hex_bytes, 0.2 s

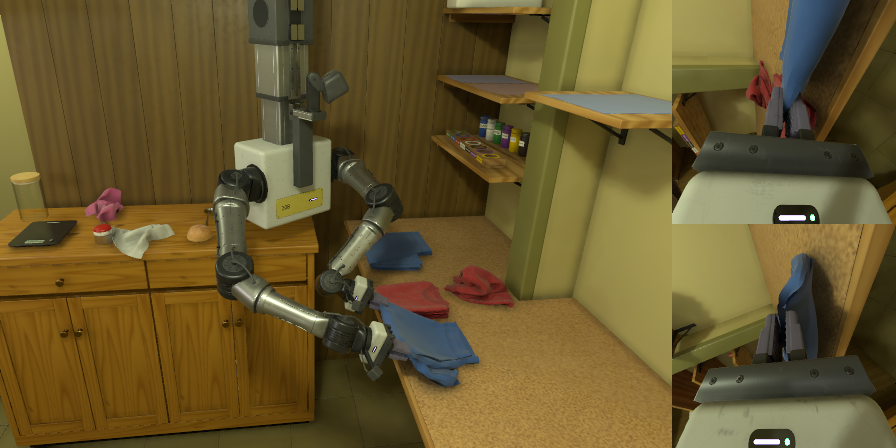R 182 783 1029, 92 38 13, -37 93 -5, 9. L 151 784 1251, 93 38 -1, -38 93 0, 8. Base. Camera 891, 1 39 92, 100 -2 0

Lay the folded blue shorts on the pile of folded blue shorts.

7FD72E7AB800800800F3B7FF72E7AA800800800FE4800800800
